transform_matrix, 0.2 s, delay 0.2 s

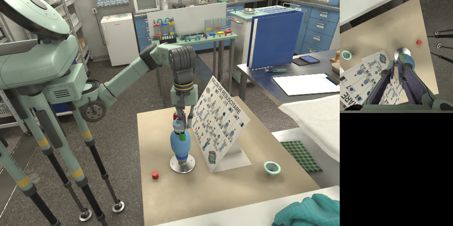R 610 -258 292, 0 -1 -100, -93 37 -1, 9. Base. Camera 493 -862 767, 8 82 -57, 98 -16 -10
matrix: -0.368 -0.930 0.004 0.610 -0.930 0.368 -0.006 -0.258 0.004 -0.006 -1.000 0.292; gripper: 0.009
base: 0.000 0.000 0.000

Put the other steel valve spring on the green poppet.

matrix: -0.418 -0.909 0.003 0.594 -0.909 0.418 0.002 -0.250 -0.003 -0.002 -1.000 0.283; gripper: 0.008
